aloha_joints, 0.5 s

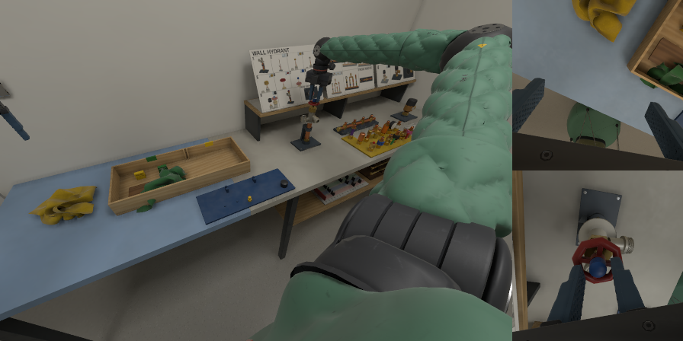R joints -17 106 6 75 107 -82 70, 635 -914 1052, 0 0 -100, -99 -13 0, 29. L joints 98 36 -84 88 -84 101 -127, 857 158 1147, 0 0 -100, 0 -100 0, 110. Torso joints 643. Head -42 41. Camera 125 -62 1410, 56 -50 -66, -67 -74 0
[1.719, 0.632, -1.472, 1.542, -1.459, 1.755, -2.216, 1.00, -0.301, 1.842, 0.098, 1.310, 1.872, -1.432, 1.214, 0.26, 0.643, -0.734, 0.714]

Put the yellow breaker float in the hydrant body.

[1.719, 0.633, -1.472, 1.544, -1.459, 1.754, -2.215, 1.00, -0.178, 1.835, 0.032, 1.396, 1.853, -1.463, 1.300, 0.26, 0.643, -0.733, 0.714]
